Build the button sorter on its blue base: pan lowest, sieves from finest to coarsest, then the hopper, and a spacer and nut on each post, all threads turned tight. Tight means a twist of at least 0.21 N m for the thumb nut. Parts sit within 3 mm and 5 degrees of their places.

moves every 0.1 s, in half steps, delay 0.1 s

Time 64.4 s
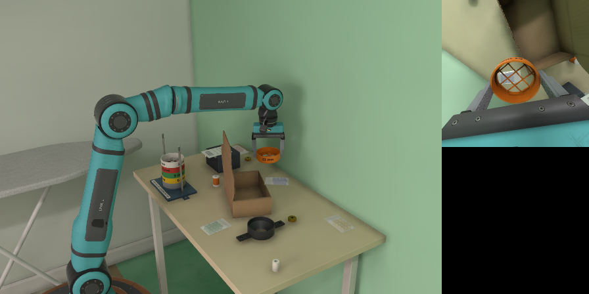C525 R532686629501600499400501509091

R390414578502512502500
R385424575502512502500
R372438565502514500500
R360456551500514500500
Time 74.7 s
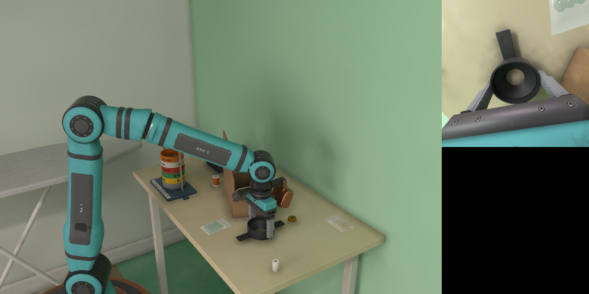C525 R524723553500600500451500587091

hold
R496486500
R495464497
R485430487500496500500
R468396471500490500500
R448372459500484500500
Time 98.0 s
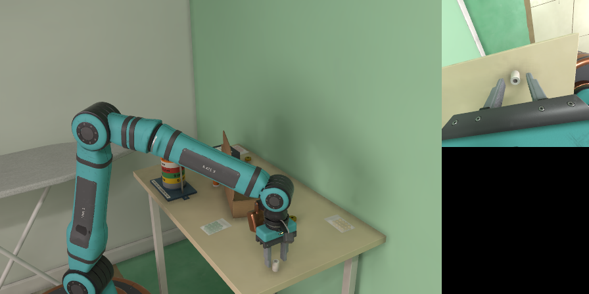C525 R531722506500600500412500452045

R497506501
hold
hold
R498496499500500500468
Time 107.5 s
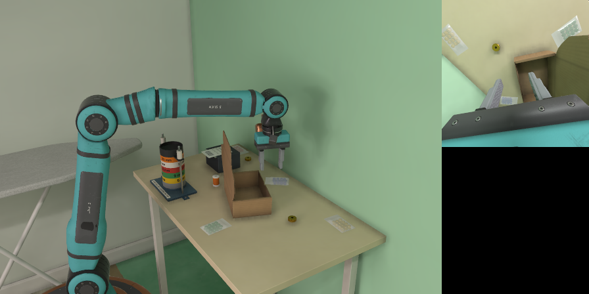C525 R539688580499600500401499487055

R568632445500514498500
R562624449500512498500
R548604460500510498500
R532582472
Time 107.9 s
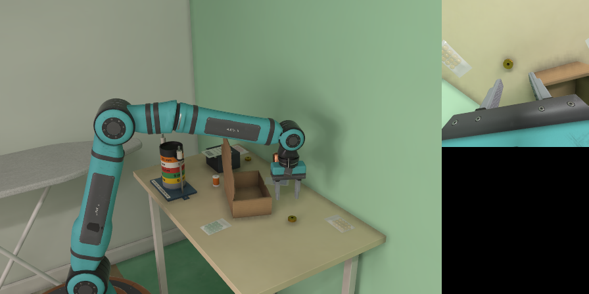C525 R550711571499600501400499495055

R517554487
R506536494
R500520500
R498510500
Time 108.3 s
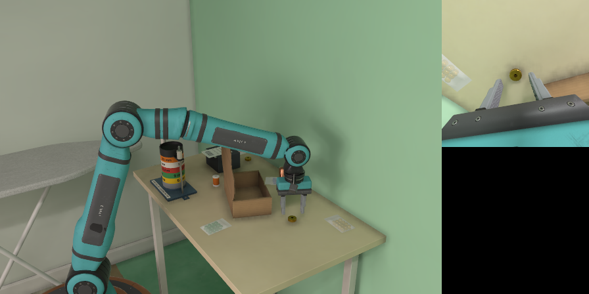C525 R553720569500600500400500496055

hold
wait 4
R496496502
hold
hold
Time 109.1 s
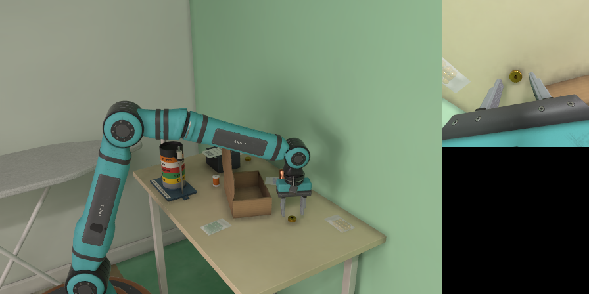C525 R553720569500600500400500496055

hold
R498506502
R498518502
R498526502
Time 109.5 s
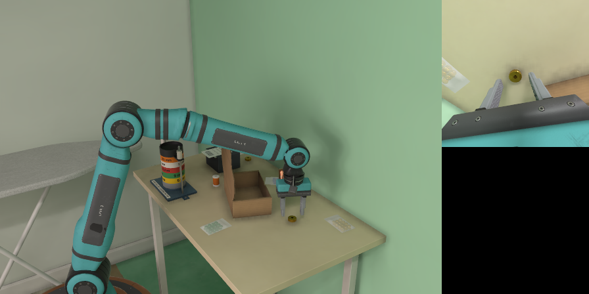C525 R553722569500600500400500496055

R498528502
R498520500
R498514500
hold
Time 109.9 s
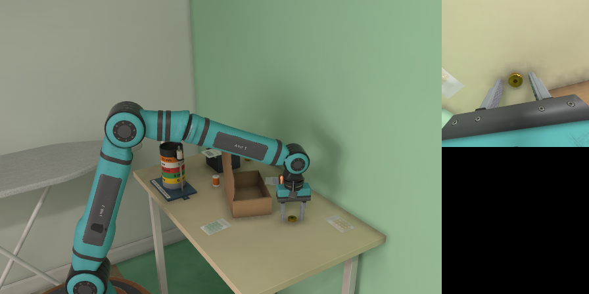C525 R553726569500600500400500496055

hold
hold
R498498502500500500465
hold
hold
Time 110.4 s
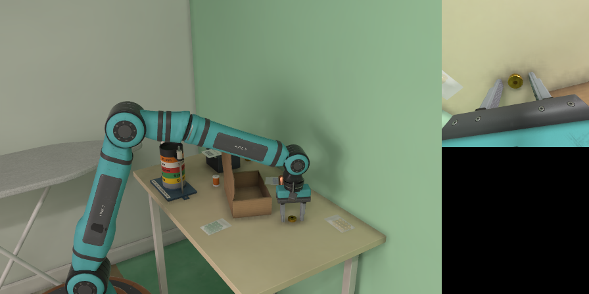C525 R553727569500600500400500496037

R498496500
hold
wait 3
R496474502
R492448506500496500500
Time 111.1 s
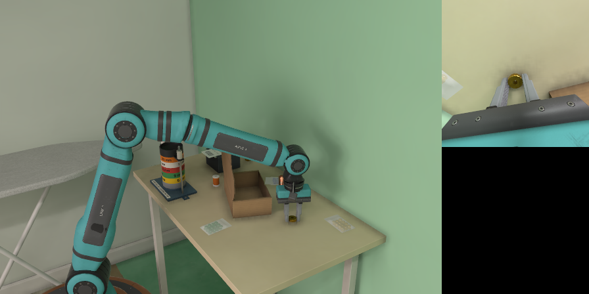C525 R553726569500600500400500496029

R477408519500486500500
R462380532500474500500
R449360546500464500500
R441354553500458500500
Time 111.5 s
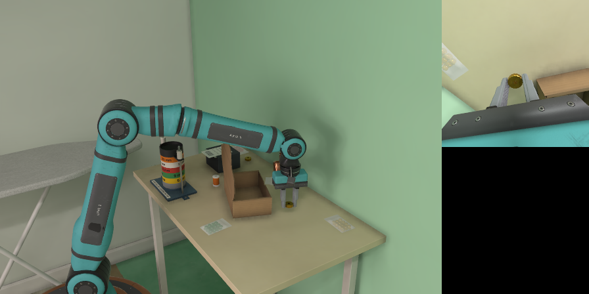C525 R548707574500600500402500482029

R437356558500454500500
R434358558500454500500
R433360558500452500500
R428362559500448500500
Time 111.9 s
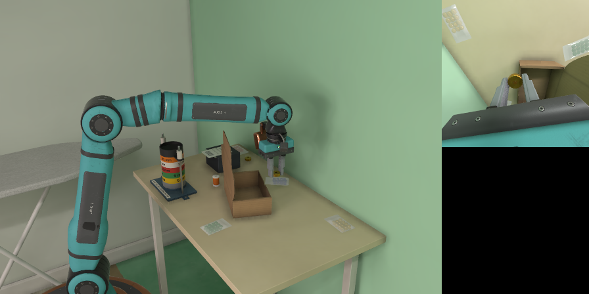C525 R536682584500600500411500455029

R416370561500440500500
R401380562499434502500
R387394561499428502500
R378406561501422501500
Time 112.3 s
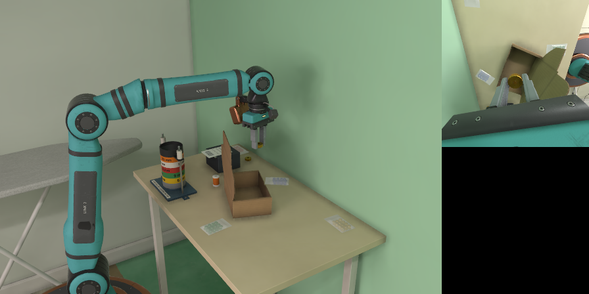C525 R520660595500600499435500424029

R364434559501420502500
R353460557501420502500
R346490554500422500500
R345510552500422500500
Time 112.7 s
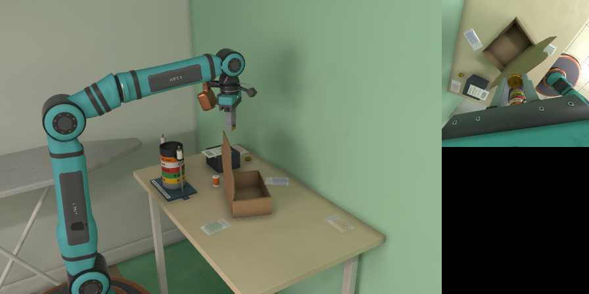C525 R495652606500600500479500402029

R344526553500422502500
R346534553500424502500
R357538548500430502500
R370538544502436502500
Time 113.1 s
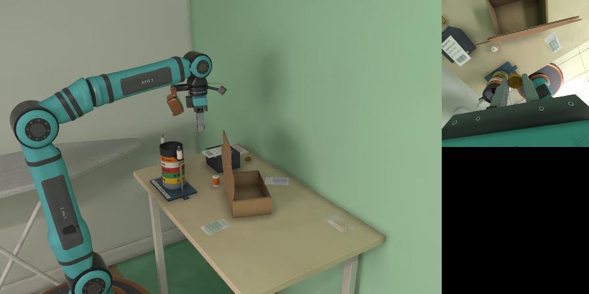C525 R468657615501600499525499403029

R396536535501450502500
R425534526501462503500
R458530514
R482528504500490500500
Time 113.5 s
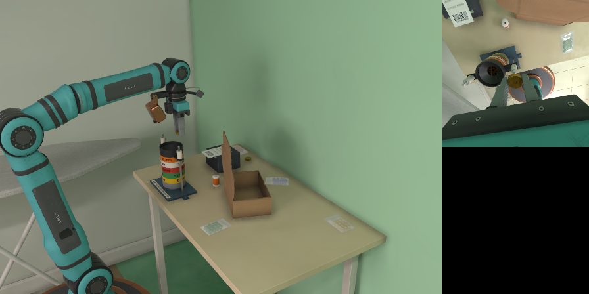C525 R453663620500600500549500413029

R496520500
R498512499
hold
hold
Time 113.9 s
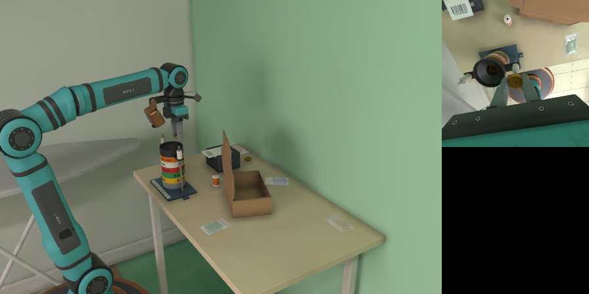C525 R453666620500600500550500414029

hold
hold
hold
R499500497
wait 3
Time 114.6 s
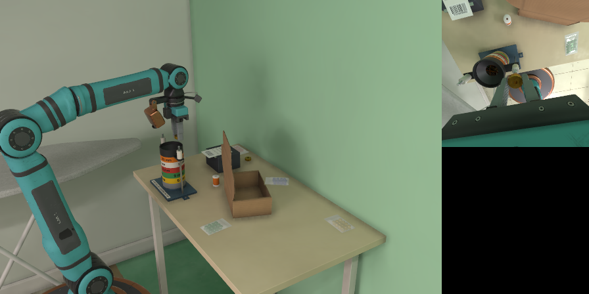C525 R453666620500600500550500414029

R498510499
R498524499
R498532499
R498530499
R497524498
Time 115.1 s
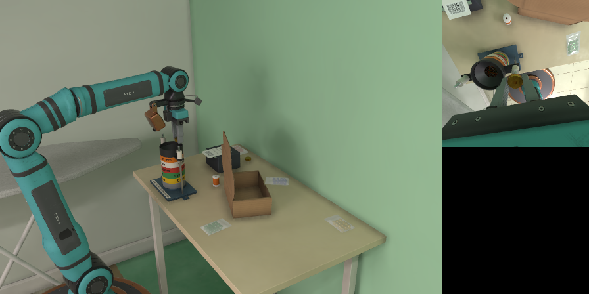C525 R453671620500600500550500414029

R498520499
R499518497
R499516497
R498514499
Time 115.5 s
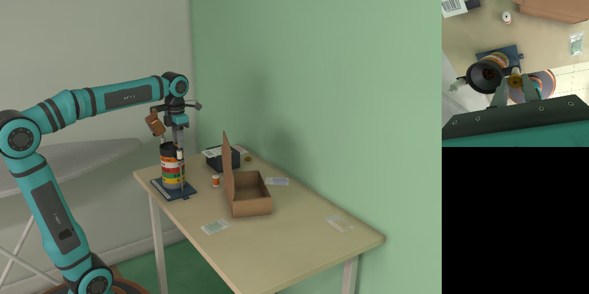C525 R453675620500600500550500414029

R498512499
hold
hold
hold
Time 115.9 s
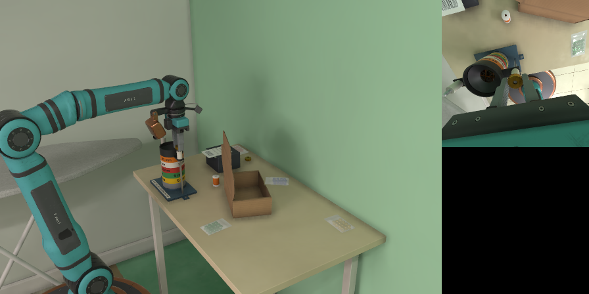C525 R453677620500600500550500414029

R498500499500546500500
R500500500500590500500
R500500500500624500500
R500500500500630500500
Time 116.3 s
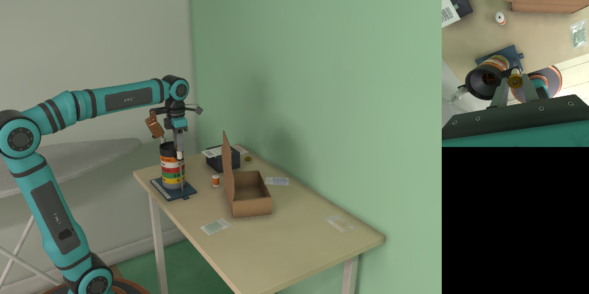C525 R453677620500600499520499402029

R498500500502632500500
R498500500502632498500
R498500501501630497500
R500500500500630500500
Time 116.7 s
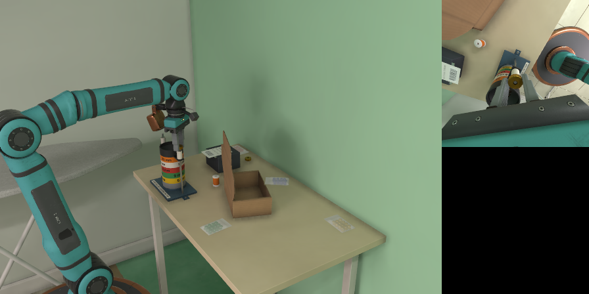C525 R453677620500600500442500418028

R500500500500630500500
R500500500500630500500
R500500500501630498500
R500500500501630498500
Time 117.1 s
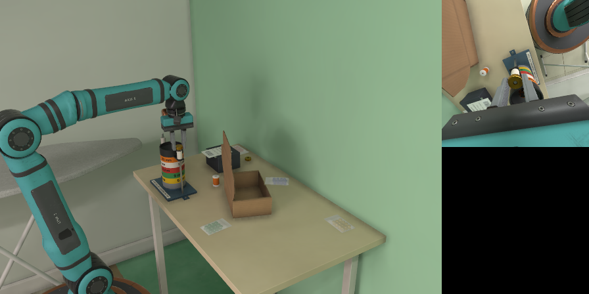C525 R453677620500600500401499485027

R500500500500630498500
R500500498500630500500
R499500498499630498500
R499500498499630498500
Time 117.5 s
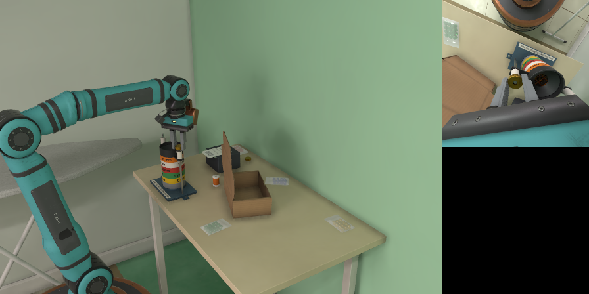C525 R453677620499600500421499561027

R500500497499630499500
R500500497500630500500
R499500497498630499500
R500500498498630500500
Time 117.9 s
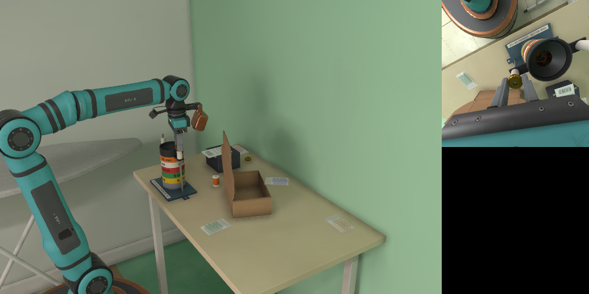C525 R453677620499600500489499599027

R500500498498630500500
R500500498500630500500
R499500498500630500500
R499500498500630500500
